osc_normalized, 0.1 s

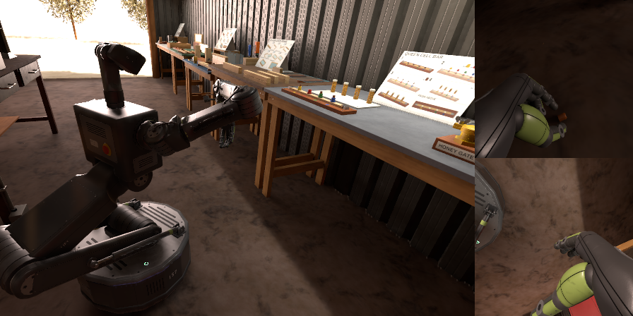R 286 -258 727, -87 -17 -47, 50 -30 -81, 96, tips 15 -12 123, 21 106 124, 4 106 125, -13 107 122, -28 104 102. L 13 436 30, 9 33 -94, 97 -24 1, 13, tips 15 -27 124, 15 -67 126, 6 -43 74, -10 -40 66, -21 -39 60. Base. Camera -496 -863 1132, 76 47 -45, 55 -83 5

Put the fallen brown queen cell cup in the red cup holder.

[0.000, 0.000, 0.000, 0.000, 0.000, 0.000, -1.00, 0.000, 0.000, 0.000, 0.000, 0.000, 0.000, 0.000, 0.000, 0.000, 0.000, 0.000, 0.000, 0.000, 0.000, 0.000, 0.002, 0.010, -0.021, 0.000, 0.000, 0.000, 0.73, 0.000, 0.000, 0.000, 0.000, 0.000, 0.000, 0.000, 0.000, 0.000, 0.000, 0.000, 0.000, 0.000, 0.000, 0.000, 0.000, 0.000, 0.000]
